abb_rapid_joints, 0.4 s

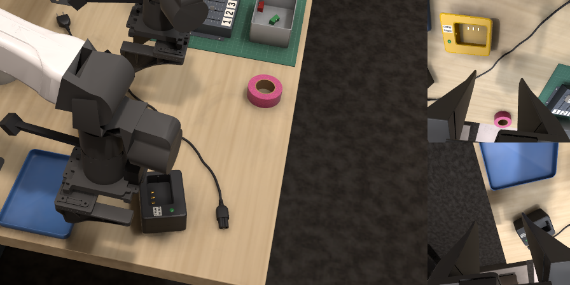R joints -6 -2 107 77 87 -6, 271 -321 120, -3 5 -100, 1 100 5, 71. L joints 51 33 63 86 88 54, 267 -22 117, -5 0 -100, -4 100 0, 69. Camera 516 -834 923, -8 63 -77, 98 19 6
T_ROB_R: MoveAbsJ [-6.5,-1.8,106.9,76.9,87.4,-6.2], vmax, fine, tool0;
T_ROB_R: g_MoveTo 71.0;
T_ROB_L: MoveAbsJ [51.1,33.2,63.0,85.6,87.7,53.5], vmax, fine, tool0;
T_ROB_L: g_MoveTo 69.1;

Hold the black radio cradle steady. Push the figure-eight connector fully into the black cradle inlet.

T_ROB_R: MoveAbsJ [-3.8,1.3,104.1,76.9,87.4,-11.0], vmax, fine, tool0;
T_ROB_R: g_MoveTo 66.0;
T_ROB_L: MoveAbsJ [51.4,33.2,62.1,83.4,87.7,42.1], vmax, fine, tool0;
T_ROB_L: g_MoveTo 66.1;
